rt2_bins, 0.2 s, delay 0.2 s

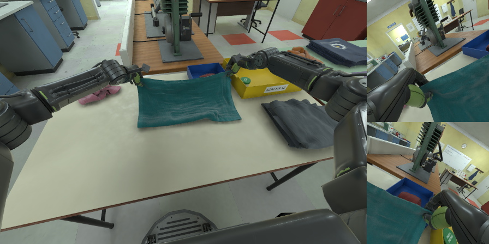R 711 -355 118, 28 18 -94, 96 -1 28, 0, tips 16 42 123, 22 56 126, 4 54 123, -12 50 122, -28 52 109. L 707 85 115, 27 -18 -95, -96 3 -28, 0, tips 16 -42 122, 21 -58 125, 4 -57 125, -12 -53 122, -28 -54 109. Base. Head -10 50. Camera 100 -14 523, 63 -11 -77, -17 -99 0

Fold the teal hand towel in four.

0 135 128 130 130 126 126 255 128 128 128 128 128 128 128 128 128 128 128 128 128 128 128 135 128 130 128 125 128 255 128 128 128 128 128 128 128 128 128 128 128 128 128 128 128 128 128 128 128 128
